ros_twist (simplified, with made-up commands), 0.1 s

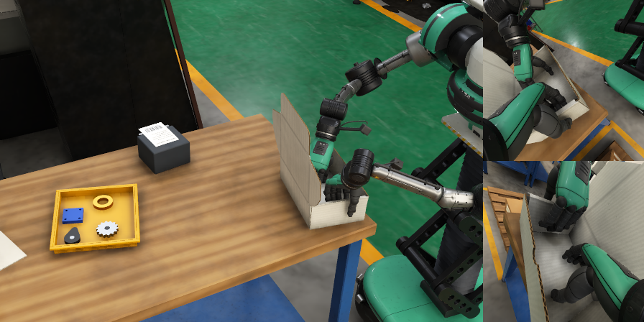R 523 -36 867, 0 -1 -100, 72 70 0, 71, tips 14 8 125, 21 95 125, 4 93 125, -13 96 122, -28 97 106. L 509 101 891, -3 10 -99, 12 99 9, 19, tips 15 -29 123, 21 -63 124, 4 -64 124, -13 -63 122, -28 -64 109. Base. Camera 1252 1246 1973, -29 -76 -57, -94 34 2

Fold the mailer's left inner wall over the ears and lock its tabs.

right_twist: {linear: {x: 0.000, y: 0.000, z: 0.000}, angular: {x: 0.00, y: 0.00, z: 0.00}}
right_gripper: {position: 0.081}
right_thumb: {thumb_x: 0.000, thumb_y: 0.000, thumb_z: 0.000}
right_index: {index_x: 0.000, index_y: 0.000, index_z: 0.000}
right_middle: {middle_x: 0.000, middle_y: 0.000, middle_z: 0.000}
right_ring: {ring_x: 0.000, ring_y: 0.000, ring_z: 0.000}
right_little: {little_x: 0.000, little_y: 0.000, little_z: 0.000}
left_twist: {linear: {x: 0.000, y: 0.000, z: 0.000}, angular: {x: 0.00, y: 0.00, z: 0.00}}
left_gripper: {position: 0.004}
left_thumb: {thumb_x: 0.001, thumb_y: -0.011, thumb_z: -0.010}
left_index: {index_x: -0.006, index_y: 0.015, index_z: -0.009}
left_middle: {middle_x: 0.002, middle_y: 0.010, middle_z: 0.001}
left_ring: {ring_x: 0.000, ring_y: 0.000, ring_z: 0.000}
left_little: {little_x: 0.000, little_y: 0.000, little_z: 0.000}
cmd_vel: {linear: {x: 0.000, y: 0.000}, angular: {z: 0.00}}
